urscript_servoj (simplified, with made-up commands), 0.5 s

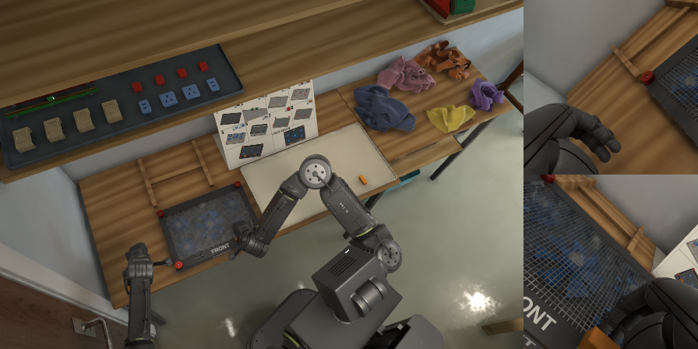R joints 115 7 -124 115 69 -75 133, 454 -5 67, 0 0 -100, 94 -34 0, 11, tips 13 28 104, 20 52 105, 5 52 105, -9 36 47, -18 35 43. L joints 112 56 -120 94 85 -44 27, 598 281 126, -1 0 -100, -97 26 1, 38, tips 13 -14 104, 20 -64 105, 5 -65 105, -8 -34 56, -18 -33 50. Torso joints 603. Base. Camera 126 281 1362, 31 -35 -88, -70 -71 4
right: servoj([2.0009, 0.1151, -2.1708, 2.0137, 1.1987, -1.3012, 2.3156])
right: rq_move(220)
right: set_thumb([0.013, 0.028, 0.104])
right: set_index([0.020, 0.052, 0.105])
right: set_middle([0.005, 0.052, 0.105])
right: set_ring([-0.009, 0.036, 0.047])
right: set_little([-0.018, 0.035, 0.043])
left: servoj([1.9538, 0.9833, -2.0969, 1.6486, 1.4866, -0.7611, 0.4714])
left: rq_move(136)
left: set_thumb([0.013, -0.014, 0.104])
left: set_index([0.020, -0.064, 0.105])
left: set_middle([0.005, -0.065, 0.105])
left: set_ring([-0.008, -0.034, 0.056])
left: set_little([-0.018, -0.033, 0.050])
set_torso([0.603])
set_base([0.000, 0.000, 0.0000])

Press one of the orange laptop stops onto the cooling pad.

right: servoj([1.9549, 0.2412, -2.1524, 2.0055, 1.2180, -1.1571, 2.2198])
right: rq_move(255)
right: set_thumb([0.015, 0.045, 0.098])
right: set_index([0.019, 0.043, 0.102])
right: set_middle([0.005, 0.044, 0.101])
right: set_little([-0.018, 0.034, 0.043])
left: rq_move(137)
left: set_thumb([0.013, -0.015, 0.104])
left: set_index([0.020, -0.065, 0.105])
left: set_little([-0.017, -0.033, 0.049])
set_base([0.000, 0.000, -0.0001])
